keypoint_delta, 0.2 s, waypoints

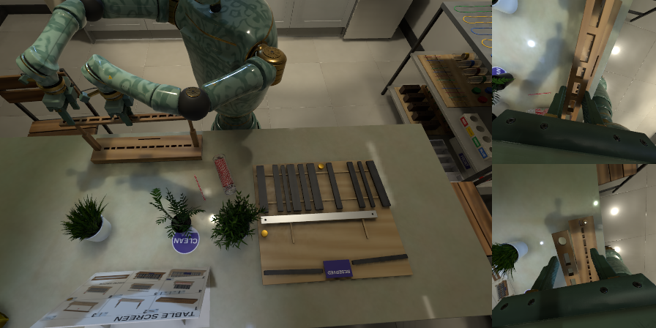R -593 695 572, -11 99 -2, -9 1 100, 60. L -405 717 573, 1 100 -1, -9 1 100, 30. Base. Camera 1013, 2 88 48, 100 -2 0

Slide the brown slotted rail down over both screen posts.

R504498498500501501500500501 L504499498501499473496500530 B502488482
